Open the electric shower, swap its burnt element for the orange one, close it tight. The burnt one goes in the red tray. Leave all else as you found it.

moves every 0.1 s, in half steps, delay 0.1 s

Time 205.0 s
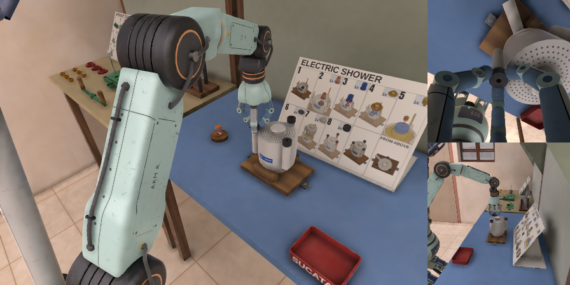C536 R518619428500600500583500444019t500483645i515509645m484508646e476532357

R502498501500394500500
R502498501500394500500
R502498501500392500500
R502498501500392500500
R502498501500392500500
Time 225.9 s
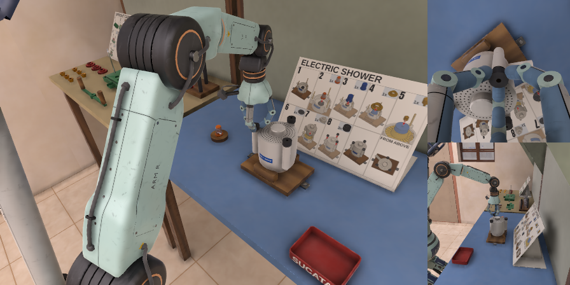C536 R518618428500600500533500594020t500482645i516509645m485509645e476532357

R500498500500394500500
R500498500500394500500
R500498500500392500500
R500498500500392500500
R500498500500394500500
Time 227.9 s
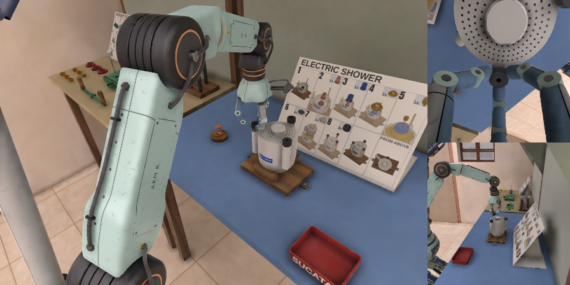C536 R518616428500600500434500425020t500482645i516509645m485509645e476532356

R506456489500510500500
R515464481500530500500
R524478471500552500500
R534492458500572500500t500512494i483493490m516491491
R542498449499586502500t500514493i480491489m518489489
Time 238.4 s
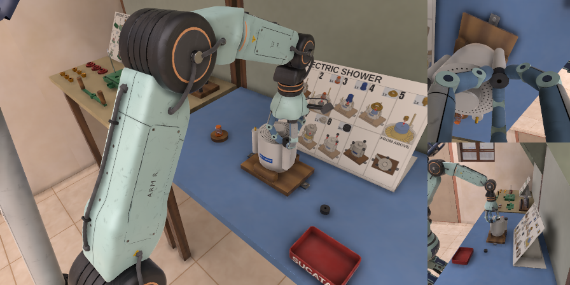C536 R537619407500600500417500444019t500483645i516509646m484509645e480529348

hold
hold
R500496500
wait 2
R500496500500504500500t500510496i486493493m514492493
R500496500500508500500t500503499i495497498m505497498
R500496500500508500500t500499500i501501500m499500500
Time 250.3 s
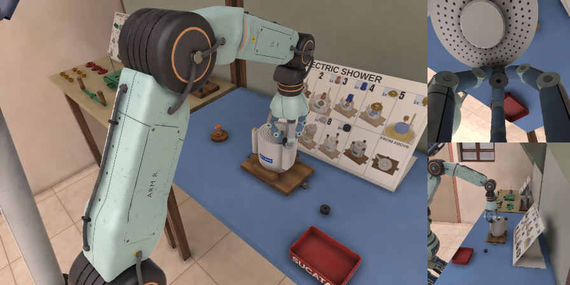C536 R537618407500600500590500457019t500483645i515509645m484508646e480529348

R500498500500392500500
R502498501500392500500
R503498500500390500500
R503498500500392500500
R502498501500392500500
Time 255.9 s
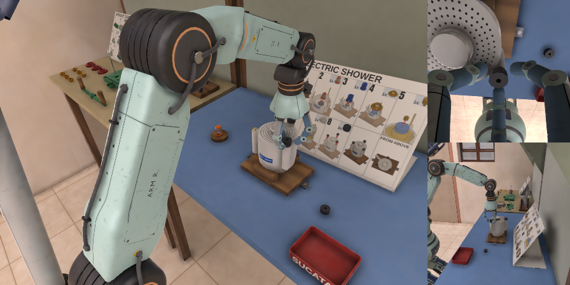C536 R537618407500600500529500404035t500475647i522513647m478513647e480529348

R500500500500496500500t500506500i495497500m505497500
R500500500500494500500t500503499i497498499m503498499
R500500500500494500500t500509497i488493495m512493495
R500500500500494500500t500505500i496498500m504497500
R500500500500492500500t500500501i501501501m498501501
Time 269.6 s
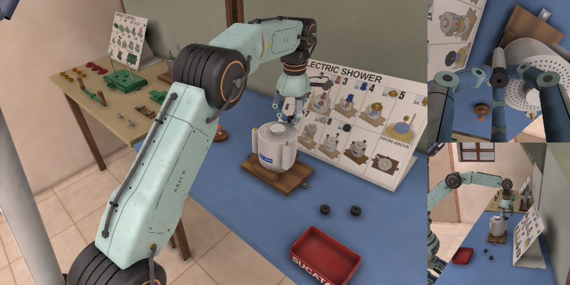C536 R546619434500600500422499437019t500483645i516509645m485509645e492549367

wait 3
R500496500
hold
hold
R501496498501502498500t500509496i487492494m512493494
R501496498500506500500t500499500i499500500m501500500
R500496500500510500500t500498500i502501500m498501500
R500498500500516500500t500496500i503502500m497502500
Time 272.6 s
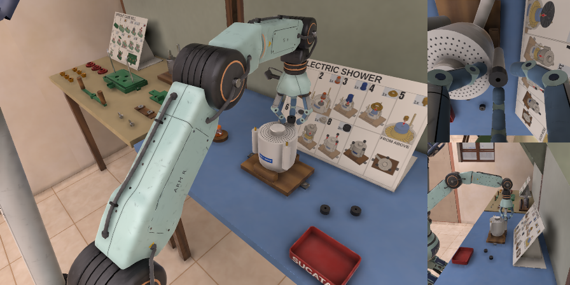C536 R546618434500600500599500511035t500474647i522512646m478513647e492548367

R500500500500608500500
R498500499500600500500
R500500500500564500500
hold
R500500500
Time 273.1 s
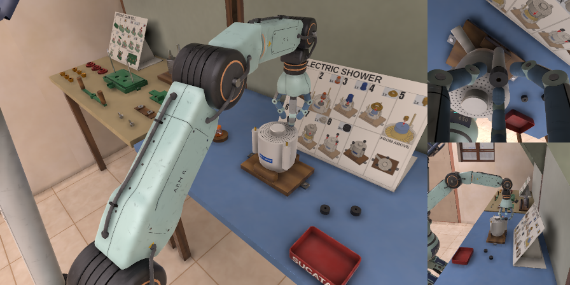C536 R546618434500600500572500431035t500474647i522512646m478513647e492548367

hold
hold
hold
R500502500
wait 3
R500500500500498500500t500511500i491495500m509495500
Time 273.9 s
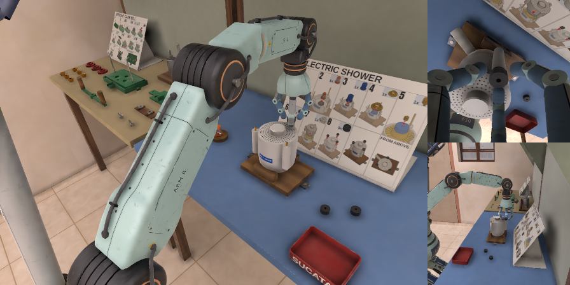C536 R546618434500600500571500430035t500474647i522512646m478513647e492548367

R500500500500494500500t500505499i494497498m506496498
R500500500500494500500t500503500i497499500m503498500
R500500500500494500500t500502499i498499499m502499499
R500500500500492500500t500511496i488493495m513493494
R500500500500486500500t500518492i479488488m522488488
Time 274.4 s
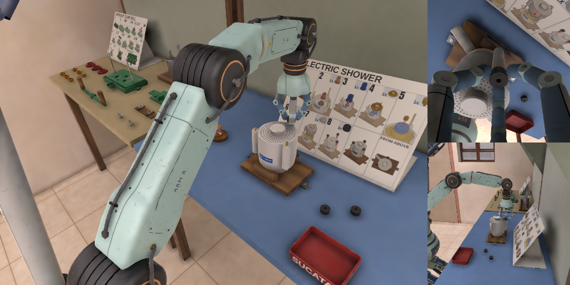C536 R546618434500600500575500434024t500480646i517510646m483510646e492548367

R500500500500452500500t500521489i475485483m526485483
R500498500500412500500
R500498500500394500500i477485484m525487483
R500498500500394500500
R500498500500392500500m526488483
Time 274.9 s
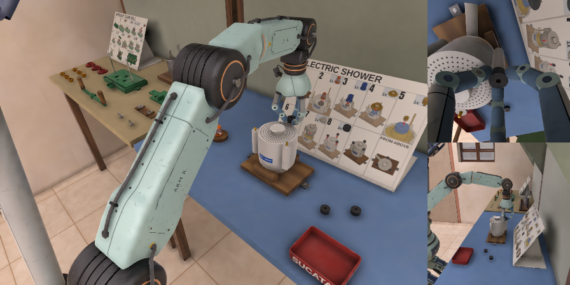C536 R546618434500600500600500494019t500482646i514509645m484508646e492548367

R500498500500392500500
R501498498502392501500
R501498498502392501500
R500498500501392498500
R500498500501392498500
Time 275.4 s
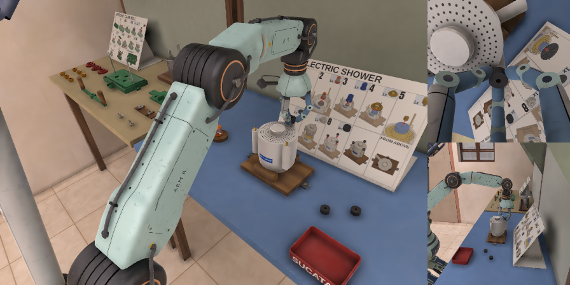C536 R546618434499600500556500583019t500482646i515509645m484508646e492548367

R500498500500394500500
R500498500500392500500
R500498500500394500500
R500498500500394500500
R500498500501392498500
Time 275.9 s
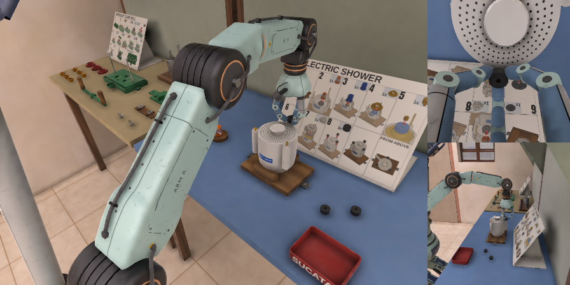C536 R546618434499600500458500591019t500482646i515509645m484508646e492548367

R500498500501392498500
R500498500500390500500i478484485m526489484
R500498500500394500500
R500498500500392500500
R500498500500392500500
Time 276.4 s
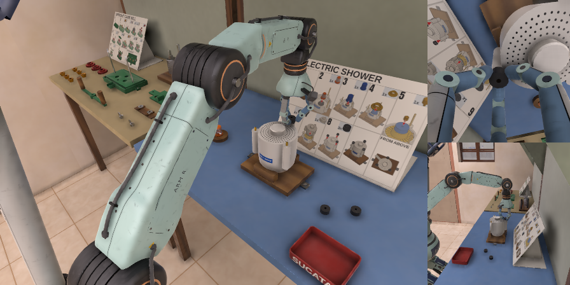C536 R546618434499600500401499511019t500483646i515509646m484509646e492548367

R499498502500394500500
R500498500501400498500
R500500500501438498500
R500500500500478500500
hold
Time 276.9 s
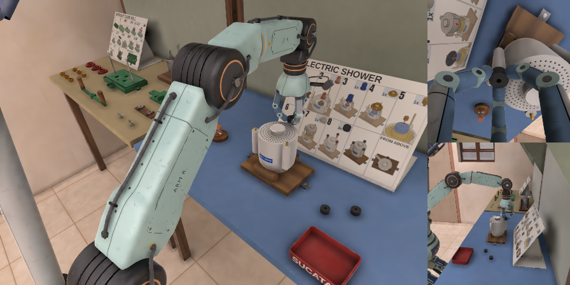C536 R546618434500600500422500437019t500483646i515509646m485509646e492548367

hold
R500498500500506500500t500515493i482488489m520490489
R500498500500508500500t500505498i493496497m507496497
R500500500500508500500t500499500i501501500m499500500
R500500500500516500500t500497500i502501500m497501500
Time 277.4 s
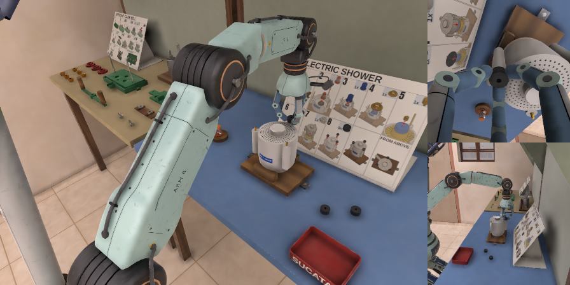C536 R546618434500600500420500439021t500482646i516509646m484510646e492548367

R500500500500552500500t500496500i504502500m496502500
R500500500500588500500t500494500i505503500m495503500
R500500500500604500500
R500500500500606500500
R500500500500608500500
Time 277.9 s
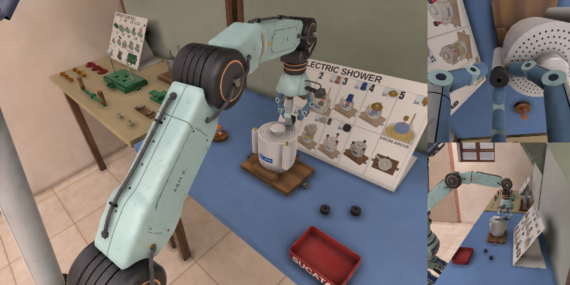C536 R546618434500600500400500503035t500475646i522512646m478513646e492548367

R500500500500610500500
R500500500500610500500
R500500500500608500500
R500500500500608503500
R500500500500606503500
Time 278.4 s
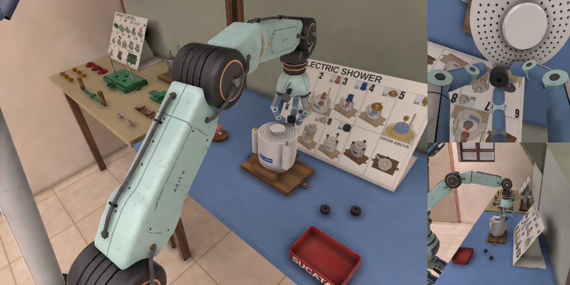C536 R546618434500600500451500587036t500474646i522513646m477513646e492548367

R500500500500608500500
R500500500500608500500
R500500500500608500500
R500500500500606500500
R500500500500606500500
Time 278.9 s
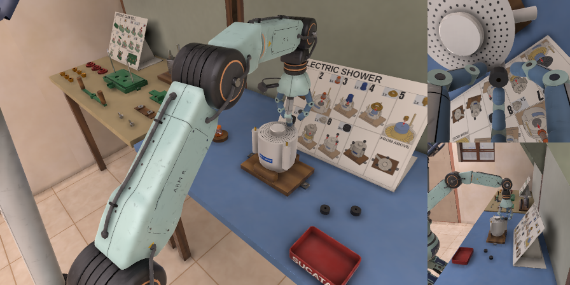C536 R546618434500600500550500587036t500474646i522513646m477513646e492548367

R500500500499608502500
R500500500499610502500
R500500500500608500500
R500500500500606500500
R500500500500608500500
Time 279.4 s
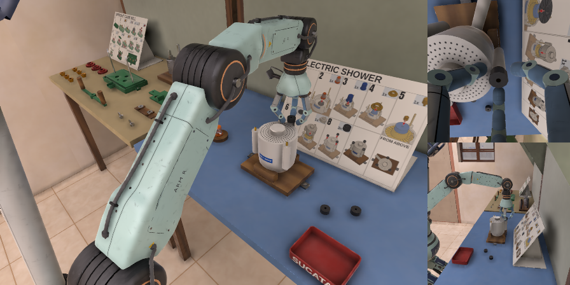C536 R546618434499600500600501503036t500474646i522513646m477513646e492548367

R500500500500608500500
R500500500500610500500
R500500500500610500500
R500500500500600500500
R500500500500560500500
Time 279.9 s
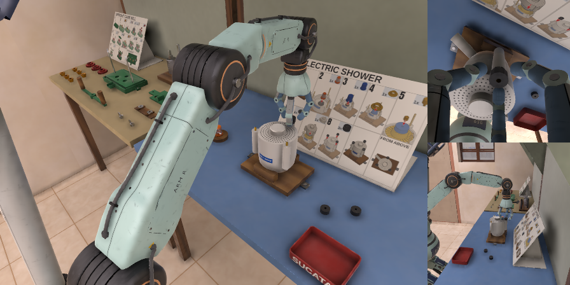C536 R546618434499600500554501416036t500474646i522513646m477513646e492548367

R500500500500522500500
hold
hold
R500500500500496500500t500505500i495498500m505497500
R500500500498494499500t500503500i498499500m502499500
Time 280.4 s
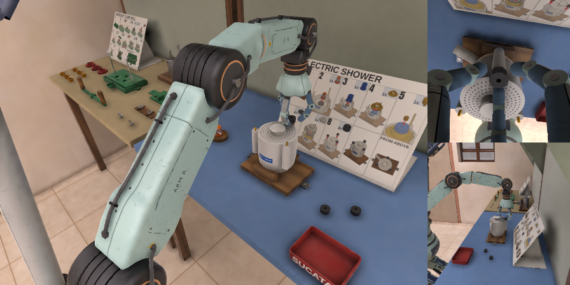C536 R546618434499600500538501407036t500474646i522513646m478513646e492548367

R500500500498492499500t500508497i490494496m511494496
R500500500500492500500t500504500i496498500m504498500
R500500500500494500500
R500500500500486500500t500501500i497498499m504498499
R500502500500450500500t500509495i487492492m514492492
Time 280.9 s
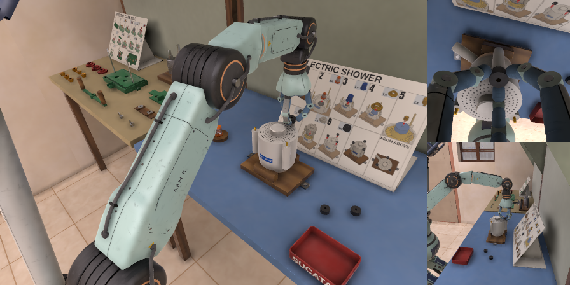C536 R546618434500600500544500410024t500480646i517510646m483510646e492548367

R500502500500412500500t500517490i478487485m523487484
R500500500500396500500t500517490i478487485m524487484
R500498500500392500500t500516491m523488485
R500498500500392500500t500516492i479487486
R500498500500392500500
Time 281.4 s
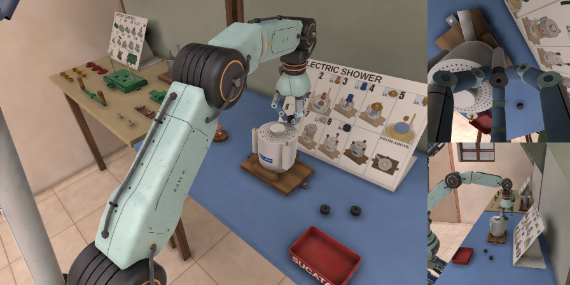C536 R546618434500600500597500475019t500482644i515509644m485509645e492548367

R500498500500392500500
R500498500500392500500
R500498500500394500500
R500498500500392500500
R500498500500392500500
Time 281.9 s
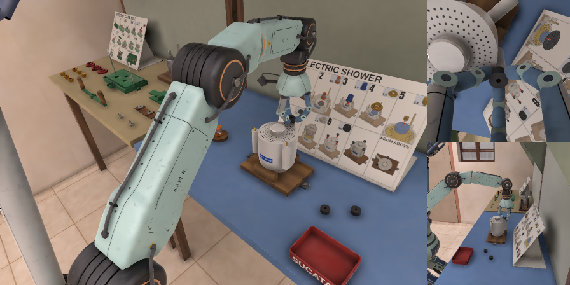C536 R546618434500600500571500570019t500482645i515508644m485509645e492548367

R500498500500394500500
R500498500500392500500
R500498500500390500500
R500498500500392500500
R500498500500392500500
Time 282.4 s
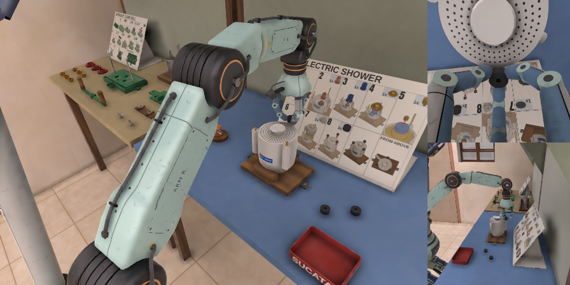C536 R546618434500600500476500597019t500482645i516508644m485509645e492548367

R500498500500394500500
R500498500500392500500
R500498500500392500500
R500498500500392500500
R500498500501392498500
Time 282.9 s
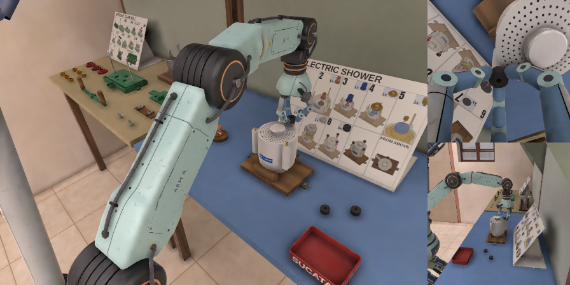C536 R546618434499600500405499530019t500482645i516508644m485509645e492548367

R500498500501392498500i478489486m521487486
R500498500500394500500
R500498500500400500500
R500498500500438500500
R500498500500478500500
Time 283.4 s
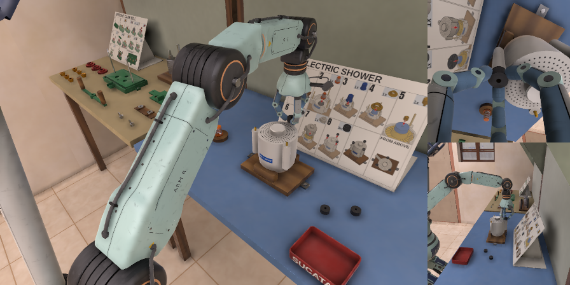C536 R546618434500600500420500440019t500482645i515509644m485509645e492548367

hold
hold
hold
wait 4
R500498500500504500500t500508496i489493494m512494494
R500498500500508500500t500499500i499500500m501500500
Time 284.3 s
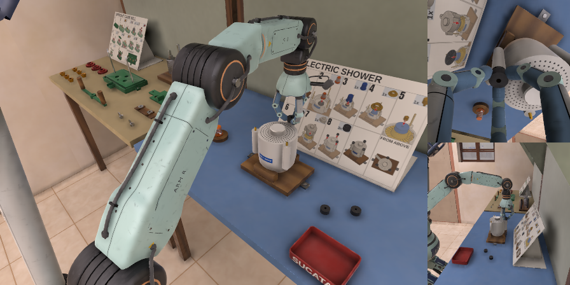C536 R546618434500600500423500436019t500482645i515509644m485509645e492548367

R500498500500508500500t500498500i502501500m498501500
R500498500500516500500t500497500i502502500m497501500
R500500500500550500500
R500500500500588500500t500499500
R500500500500604500500t500499500i502501500m498501500
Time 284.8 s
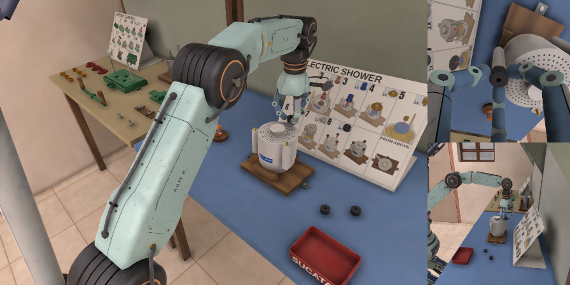C536 R546618434500600500411500455026t500479645i518511645m482510645e492548367

R500500500500608500500t500498501i502501501
R500500500500608500500t500497501i503501501m497502501
R500500500500608500500t500497501i503501501
R500500500499608502500i502501501
R500500500499608502500
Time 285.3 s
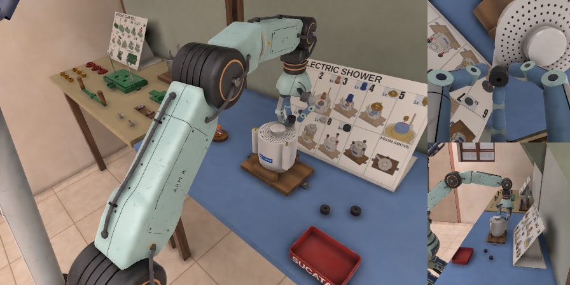C536 R546618434500600500414500551032t500476646i521512646m479512646e492548367

R500502500500608500500m499501500
R500500500500608500500
R500500500500608500500
R500500500500606500500t500499501i501500500
R500500500500606500500
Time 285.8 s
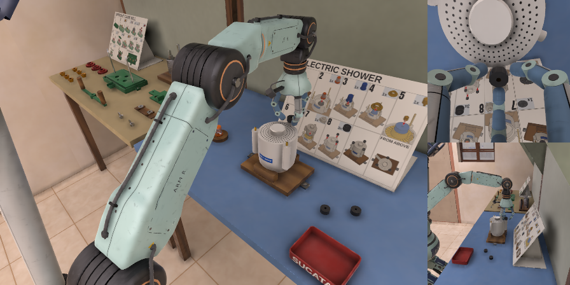C536 R546618434500600500501500600035t500475646i522513647m478513646e492548367

R500500500500606500500
R500500500500606500500
R500500500500606500500
R500500500500608500500
R500500500500608500500
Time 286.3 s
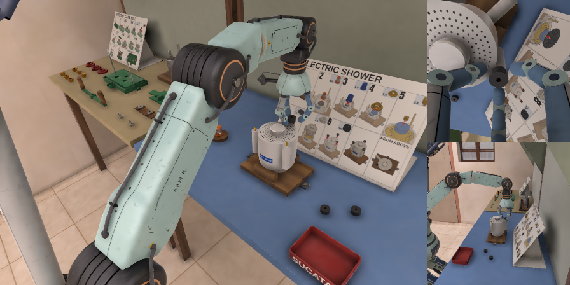C536 R546618434500600500586500551036t500474647i523513647m478513646e492548367

R500500500500608500500
R500500500500606500500
R500500500500608500500
R500500500500610500500
R500500500501608498500
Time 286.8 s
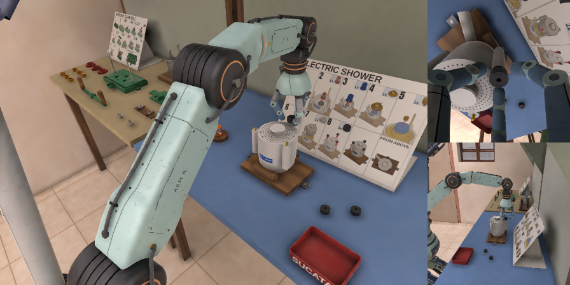C536 R546618434500600500588500453036t500474647i523513647m478513646e492548367

R500500500501598498500
R498500499500562500500
R500500500500522500500
R500500500500504500500
hold
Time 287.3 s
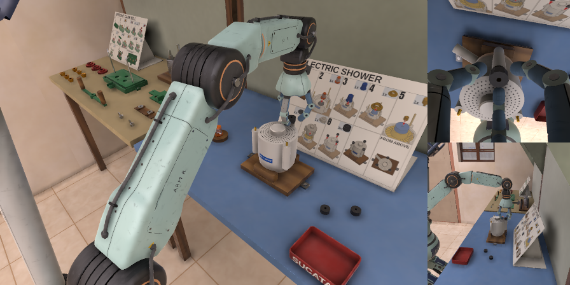C536 R546618434500600500538500407036t500474647i523513647m478513646e492548367

hold
hold
hold
R500502500
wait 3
R500500500500496500500t500511500i490495500m509494501
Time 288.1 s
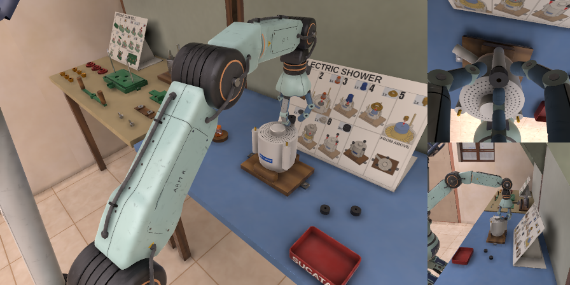C536 R546618434500600500538500408036t500474647i523513647m478513646e492548367

R500500500500494500500t500506498i493497498m505497498
R500500500500494500500t500504500i496498500m503498500
R500500500500494500500t500502499i498499499m502499499
R500498500500492500500t500511496i488493494m512493495
R500500500500486500500t500518491i478487487m522488488
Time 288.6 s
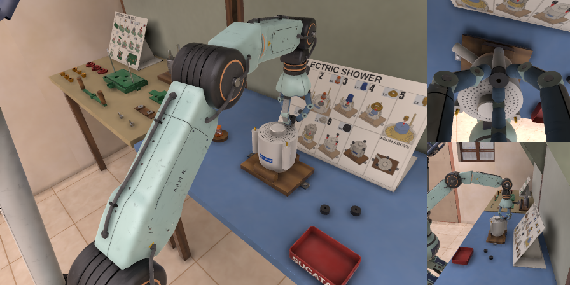C536 R546618434500600500542500409024t500480647i517510647m483510646e492548367

R500500500500452500500t500519490i477487485m522487486
R500498500500412500500t500514493i482489490m517490490
R500498500500396500500t500515493i482488489m519490489
R500498500500394500500t500517491i480486487m522489487
R500498500500392500500t500519490i478485485m524488485
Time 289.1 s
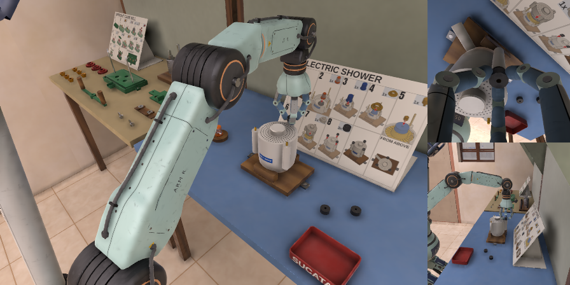C536 R546618434500600500585500447020t500482646i515510646m484508646e492548367

R500498500500392500500t500520489i476485484m525487484
R500498500500390500500i477485484
R500498500500390500500
R500498500500392500500
R500498500500394500500
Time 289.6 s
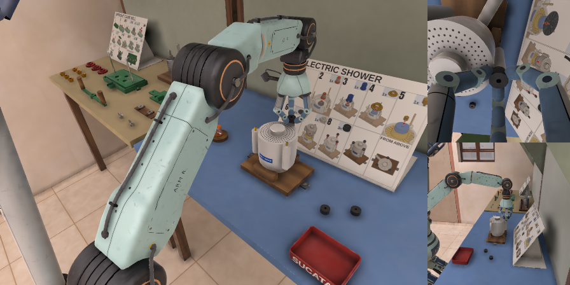C536 R546618434500600500589500546019t500483646i515509645m484508645e492548367

R500498500500394500500
R500498500500392500500
R500498500500392500500
R500498500500394500500
R500498500500392500500i477484484m526488484
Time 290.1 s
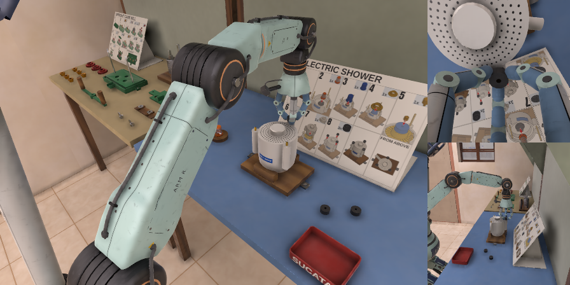C536 R546618434500600500507500600019t500483646i515509646m484508645e492548367

R500498500500392500500
R500498500500392500500
R500498500500392500500
R500498500500392500500
R500498500500392500500
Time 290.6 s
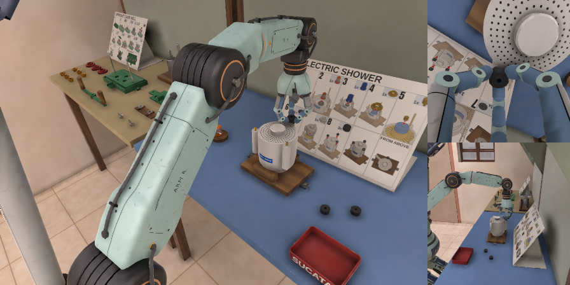C536 R546618434500600500418500558019t500483646i515509646m485509645e492548367

R498498499500392500500
R499498502500392500500
R499498502500392500500
R500500500500402500500
R500500500501440498500
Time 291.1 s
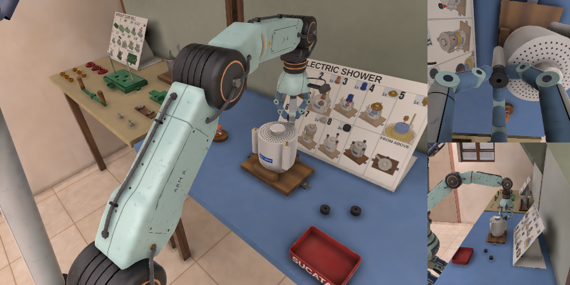C536 R546617434499600500409499459019t500483646i516508646m485509645e492548367

R500500500501478498500
R500500500500496500500t500518491i479487487m521488487
Rt500514493i483489490m517491490
hold
R498498499
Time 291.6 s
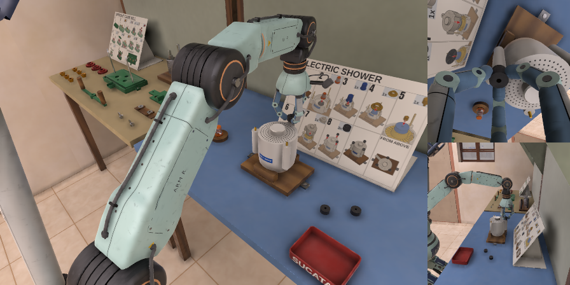C536 R546617434500600500423500436019t500482646i516509646m485509645e492548367

R498486499
R501472498
R505458494500506500500
R510450485500514500500
R525464463500528500500
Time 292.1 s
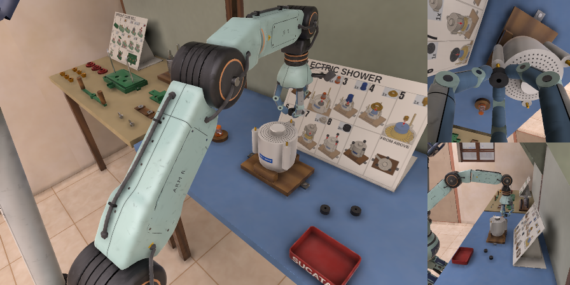C536 R546610433500600500421500439019t500482646i516509646m485509645e492547367

R541486443500544500500
R554512425499554502500
R562530414499558502500t500515493i481489489m518490489
R563552410500558500500
R560570414500558500500t500517491i479487487m521488487
